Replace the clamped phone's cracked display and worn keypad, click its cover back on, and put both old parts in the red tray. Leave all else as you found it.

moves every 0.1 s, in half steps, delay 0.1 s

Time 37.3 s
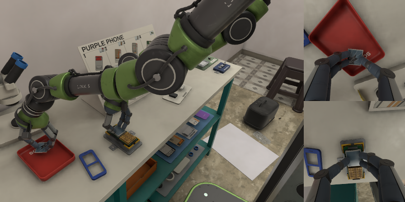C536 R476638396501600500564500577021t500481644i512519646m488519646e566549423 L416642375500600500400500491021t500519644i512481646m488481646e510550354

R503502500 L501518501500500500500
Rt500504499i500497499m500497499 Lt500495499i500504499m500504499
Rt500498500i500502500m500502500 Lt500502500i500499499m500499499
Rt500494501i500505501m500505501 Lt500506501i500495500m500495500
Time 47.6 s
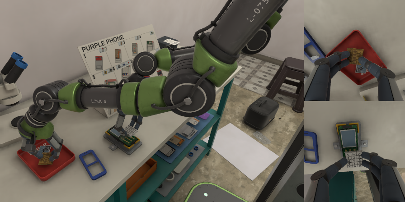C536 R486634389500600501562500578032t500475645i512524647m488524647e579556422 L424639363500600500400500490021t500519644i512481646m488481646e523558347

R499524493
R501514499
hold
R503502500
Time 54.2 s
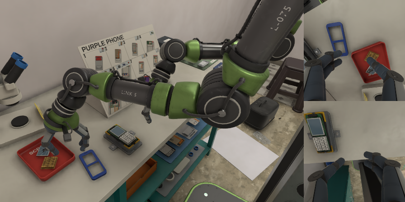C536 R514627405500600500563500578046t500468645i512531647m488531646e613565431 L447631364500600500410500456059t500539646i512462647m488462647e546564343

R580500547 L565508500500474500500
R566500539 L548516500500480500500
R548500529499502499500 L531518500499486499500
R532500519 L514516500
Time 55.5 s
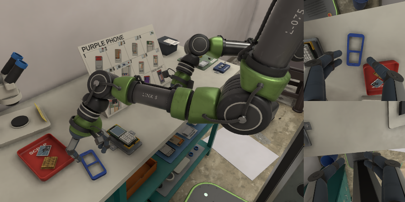C536 R531627415500600500563500577046t500468645i512531647m488531646e628565432 L459636364500600500419500441059t500539646i512462647m488462647e552565342

L501544499
L500540500501500501500
L501528501
L503520500
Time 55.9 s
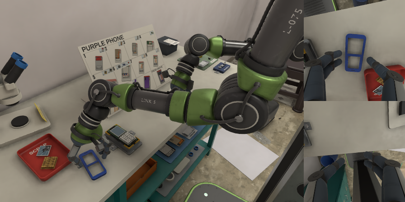C536 R531627415500600500563500577046t500468645i512531647m488531646e628565432 L459643364500600500419500441059t500539646i512462647m488462647e550565343

hold
hold
hold
Lt500496500i500504500m500504500
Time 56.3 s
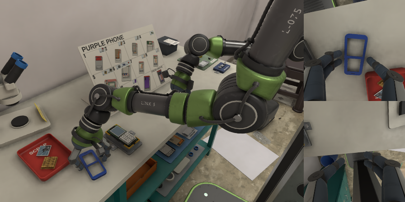C536 R531627415500600500563500577046t500468645i512531647m488531646e628565432 L459645364500600500419500441059t500539646i512462647m488463647e550565343

Lt500495500i500505500m500505500
Lt500495500i500505500m500505500
Lt500495500i500505500m500505500
Lt500494500i500505500m500505500
Lt500494500i500505500m500505500
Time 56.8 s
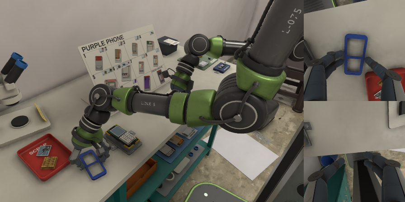C536 R531627415500600500563500577046t500468645i512531647m488531646e628565432 L459645364500600500419500441047t500533646i512468647m488468647e550565343

Lt500494500i500505500m500505500
Lt500493498i500504499m500505499
Li500504499
Lt500493498i500505499m500505499
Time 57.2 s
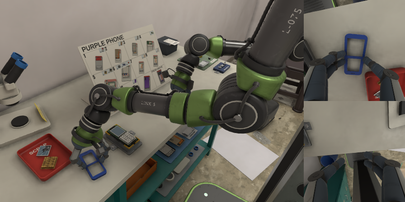C536 R531627415500600500563500577046t500468645i512531647m488531646e628565432 L459645364500600500419500441039t500527645i512472646m488472647e550565343

Lm500505499
Lt500496499i500505499m500505499
Lt500495499m500505499
Lt500494499i500505499
Lt500493498i500506499m500506499
L501498499t500492498m500507499
L503490500i500507499
L503472500500498500500t500491497i500508498m500508498
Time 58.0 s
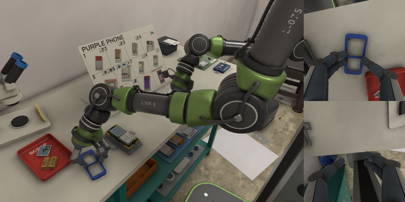C536 R531627415500600500563500577046t500468645i512531647m488531646e628565432 L459645364500600500419500441033t500524644i512474646m488474646e550565343

L503450503500496500500t500490497m500509498
L514436517500492500500
L534432543500486500500t500488496i500510497m500510497
L555444567499482501500
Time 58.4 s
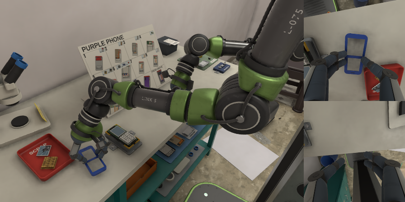C536 R531627415500600500563500577046t500468645i512531647m488531646e628565432 L460637365500600500421500438033t500524644i512474646m488474647e552565342

L569462584499478501500t500486496i500511497m500512497
L572480589500478500500t500489497i500510498m500510498
L569492587500480500500t500492498i500508499m500508498
L555496570500484500500t500505505i500498503m500499503
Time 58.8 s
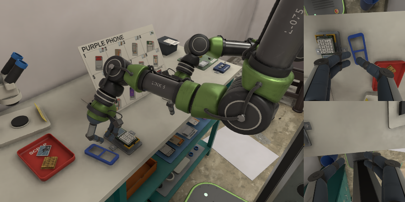C536 R531627415500600500563500577046t500468645i512531647m488531646e628565432 L471631379499600499429499429006t500509640i512486643m488487643e554565343

L535498541t500506506i500498504m500498504
Lt500505505i500499503m500499503
L506500503501498499500t500498502i500503501m500503501
Lt500495500i500505500m500505500
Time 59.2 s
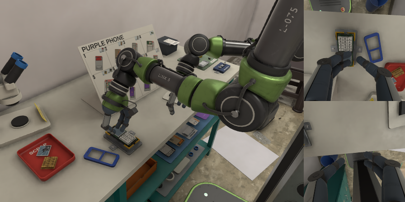C536 R531627415500600500563500577046t500468645i512531647m488531646e628565432 L477630386499600499433498425011t500514646i512485647m488486647e554565343

Lt500494500i500505500m500505500
Lt500494500i500505500m500505500
L501498499i500505500m500505500
L499498496500496500500i500506500m500505500
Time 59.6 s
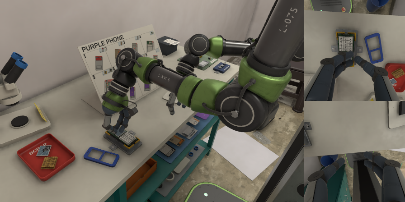C536 R531627415500600500563500577046t500468645i512531647m488531646e628565432 L477631386499600499434499425000t500507646i512491647m488492647e553565344

L494498489500492500500t500495497i500503498m500503498
L486498480500486500500t500506500i500493500m500493500
L478500469500478500500t500523501i500477501m500477501
L469500457500470500500t500533501i500470501m500469501
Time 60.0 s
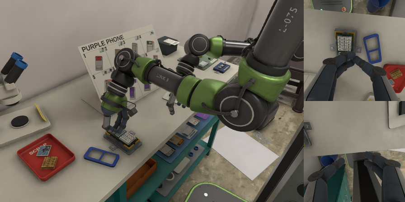C536 R531627415500600500563500577046t500468645i512531647m488531646e628565432 L475630384499600499438499422000t500508645i512491646m488491646e552565344

L465498450500464500500t500527500i500475500m500475500
L464500449500462500500t500515499
L466504452500464500500
L471510462500468500500
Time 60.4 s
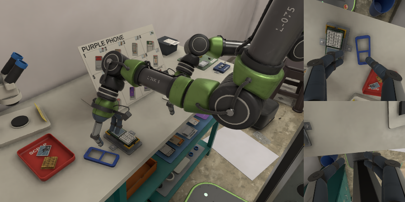C536 R531627415500600500563500577046t500468645i512531647m488531646e628565432 L469631376500600500456500410058t500538646i512463647m488463647e548565346

L480514472500474500500
L489518483500482500500
L496516493
L500510497
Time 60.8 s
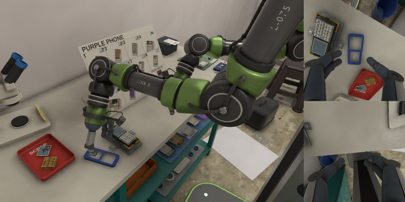C536 R531627415500600500563500577046t500468645i512531647m488531646e628565432 L465633372500600500469500405060t500539646i512462647m488462647e545564347

hold
hold
hold
hold
L503508500
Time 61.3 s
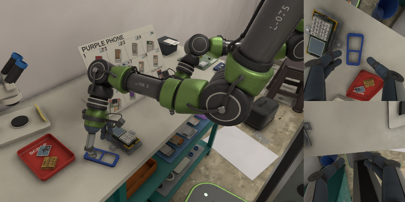C536 R531627415500600500563500577046t500468645i512531647m488531646e628565432 L465634371500600500470500405060t500539646i512462647m488462647e545564347

L503516500
L503530500
L501540501
L501544501
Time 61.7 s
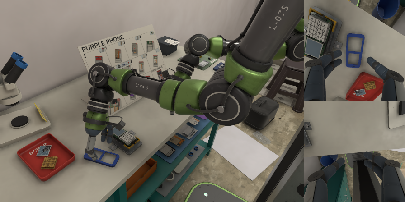C536 R531627415500600500563500577046t500468645i512531647m488531646e628565432 L465639371500600500470500405060t500539646i512462647m488462647e544564347

L501540501
L503528500
L503518500
hold
